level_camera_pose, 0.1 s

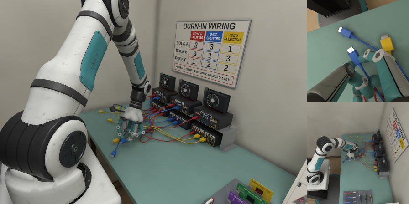R -104 458 695, -24 91 -35, 51 42 75, 39, tips 0 28 99, 13 -2 144, 16 22 108, -16 22 108, -14 -1 145. Base. Camera 1305, 2 36 93, 100 -6 0
R474615424476591465551542575039t500500500i500500500m500500500r500500500l500500500 B500500500

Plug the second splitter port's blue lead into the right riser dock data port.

R474612424477590464549543576038t500499500i481501488l518502489
